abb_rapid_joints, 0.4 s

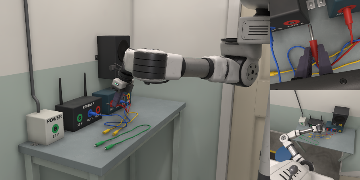R joints -61 96 89 121 -76 -77 -63, 739 1 81, 37 1 -93, 0 -100 -1, 13. Torso joints 633. Base. Camera 130 992 398, 45 -87 -22, -89 -46 0
MoveAbsJ [-60.7,96.0,89.5,120.9,-75.8,-77.2,-62.8], vmax, fine, tool0;
g_MoveTo 12.5;
Set_torso [632.9];
Set_base [0.0,0.0,0.0];

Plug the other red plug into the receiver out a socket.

MoveAbsJ [-64.6,93.7,91.4,119.7,-73.9,-75.0,-57.9], vmax, fine, tool0;
g_MoveTo 0.2;
Set_base [0.2,0.0,0.0];
